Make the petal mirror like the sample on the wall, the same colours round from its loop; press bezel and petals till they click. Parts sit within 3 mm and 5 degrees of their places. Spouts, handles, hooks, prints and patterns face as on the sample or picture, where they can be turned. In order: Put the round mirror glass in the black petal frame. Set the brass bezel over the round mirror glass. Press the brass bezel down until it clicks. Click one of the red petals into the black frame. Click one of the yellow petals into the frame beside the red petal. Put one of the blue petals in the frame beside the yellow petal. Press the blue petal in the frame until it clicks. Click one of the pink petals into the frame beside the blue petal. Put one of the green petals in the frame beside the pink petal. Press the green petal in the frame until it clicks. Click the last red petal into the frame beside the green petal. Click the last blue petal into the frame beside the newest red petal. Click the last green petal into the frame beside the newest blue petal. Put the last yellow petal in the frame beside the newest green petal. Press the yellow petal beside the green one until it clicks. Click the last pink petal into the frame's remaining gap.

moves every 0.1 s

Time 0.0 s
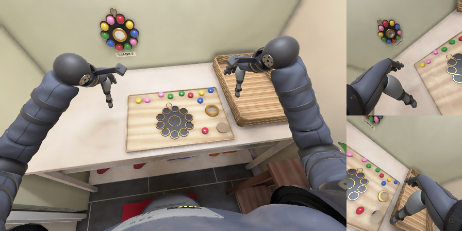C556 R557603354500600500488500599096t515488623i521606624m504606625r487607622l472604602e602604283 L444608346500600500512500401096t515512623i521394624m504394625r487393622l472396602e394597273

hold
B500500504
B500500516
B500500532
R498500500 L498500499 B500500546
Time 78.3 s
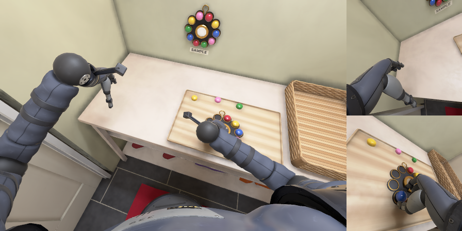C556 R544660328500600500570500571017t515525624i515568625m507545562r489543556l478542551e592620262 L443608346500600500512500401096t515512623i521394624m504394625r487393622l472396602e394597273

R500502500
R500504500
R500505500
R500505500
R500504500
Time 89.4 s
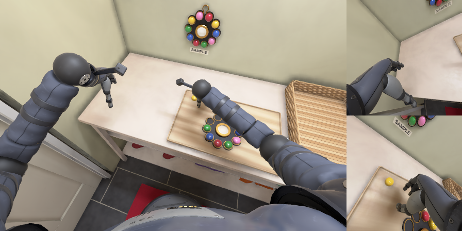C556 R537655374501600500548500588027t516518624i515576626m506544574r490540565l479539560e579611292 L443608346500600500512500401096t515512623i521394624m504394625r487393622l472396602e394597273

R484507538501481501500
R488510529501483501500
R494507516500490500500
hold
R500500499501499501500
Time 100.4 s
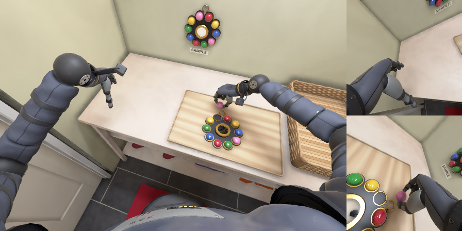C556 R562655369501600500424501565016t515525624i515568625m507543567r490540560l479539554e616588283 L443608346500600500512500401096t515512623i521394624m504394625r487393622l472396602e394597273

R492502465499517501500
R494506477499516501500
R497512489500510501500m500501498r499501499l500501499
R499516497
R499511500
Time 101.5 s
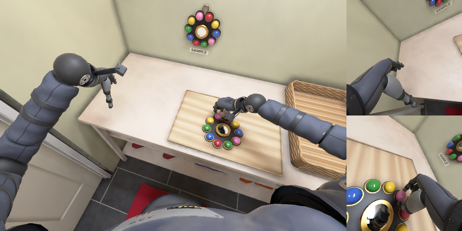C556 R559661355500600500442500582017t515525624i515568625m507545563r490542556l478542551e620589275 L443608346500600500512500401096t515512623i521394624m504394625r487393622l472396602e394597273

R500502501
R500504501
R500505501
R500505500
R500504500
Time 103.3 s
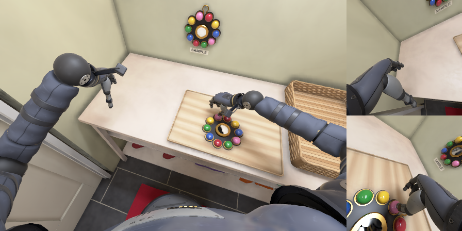C556 R554658362495600507443491581026t516518624i514575625m507543569r490541560l478540555e618591278 L443608346500600500512500401096t515512623i521394624m504394625r487393622l472396602e394597273

R501515499m499500505l500500503
Rr500500502l500500502
Rr500500502
Rr500500502
R501513499499500500500l501500501
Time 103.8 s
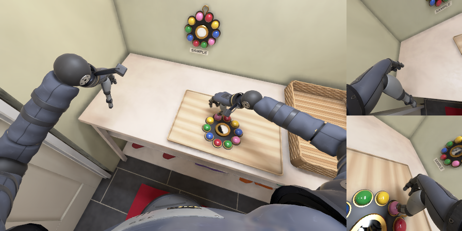C556 R554658363495600507443492581027t515518624i515575625m506543574r490540565l478540558e617591279 L444608346500600500512500401096t515512623i521394624m504394625r487393622l472396602e394598274

R501504499496500497500
R501495500494500495500
R500492501496500497500l500499501
hold
hold
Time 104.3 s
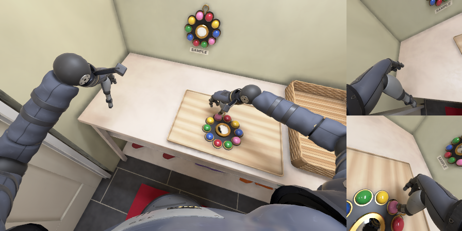C556 R554656361500600500442501582026t515518624i515575625m506543574r490540566l479539559e616590280 L443608346500600500512500401096t515512623i521394624m504394625r487393622l472396602e394597273

hold
R511482493t500496500i500504500
R521465485t500488500i500512500
R529463477t500480500i500520500
R533469473t500476499i500521500
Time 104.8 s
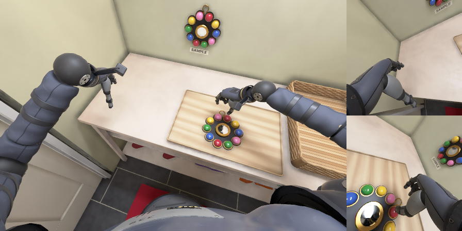C557 R560647357500600500442500582038t515511625i515584626m506543574r490540566l479539560e625581274 L443608346500600500512500401096t515512623i521394624m504394625r487393622l472396602e394597273

R536475472t500481498i501517498
R537481471i501510498
R538485470
R539487470
R540490469
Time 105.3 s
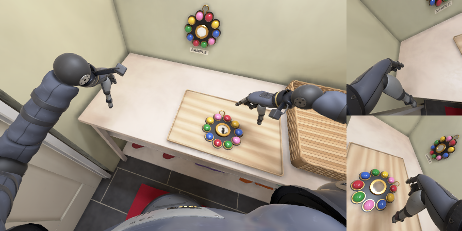C556 R581635341500600500442500582071t515488623i515606624m506543574r490540566l479539560e636554258 L443608346500600500512500401096t515512623i521394624m504394625r487393622l472396602e394597273

R539493469
R532495475
R523497483
R512499492
hold
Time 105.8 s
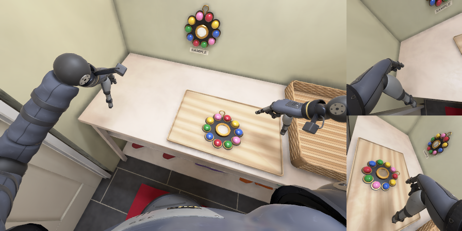C556 R598631327500600500443500582072t515488623i515606624m506543574r490540566l479539560e637535250 L443608346500600500512500401096t515512623i521394624m504394625r487393622l472396602e394597273

hold
hold
hold
hold
hold
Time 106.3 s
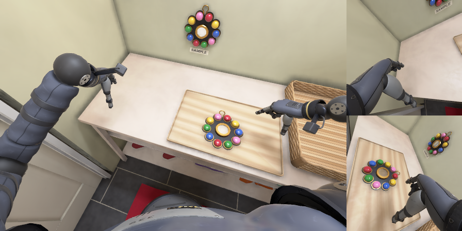C556 R598632327500600500442500582072t515488623i515606624m506543574r490540566l479539560e637535250 L443608346500600500512500401096t515512623i521394624m504394625r487393622l472396602e394597273

hold
hold
hold
hold
hold
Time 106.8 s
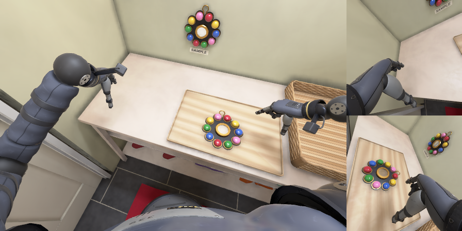C556 R598632327500600500442500582072t515488623i515606624m506543574r490540566l479539560e637535250 L443608346500600500512500401096t515512623i521394624m504394625r487393622l472396602e394597273

done
